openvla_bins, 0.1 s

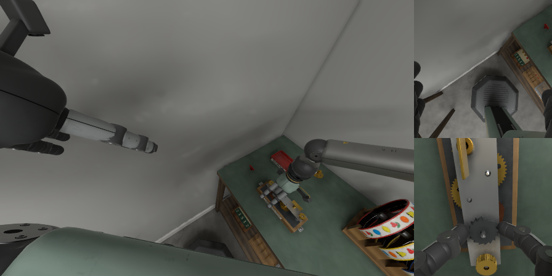R 348 255 664, 1 67 74, -86 38 -33, 30, tips 0 -24 145, 23 102 129, 0 23 147, -23 100 131. L -163 3 211, 6 30 95, 99 11 -10, 126, tips 0 76 145, 23 -74 147, 0 -74 147, -23 -74 147. Base. Camera 752, 0 -67 -74

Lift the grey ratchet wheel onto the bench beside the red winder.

128 127 127 128 128 128 28 128 131 127 128 126 130 128 124 126 128 126 130 128 128 128 128 128 128 255 128 128 128 128 128 128 128 128 128 128 128 128 128 128 128
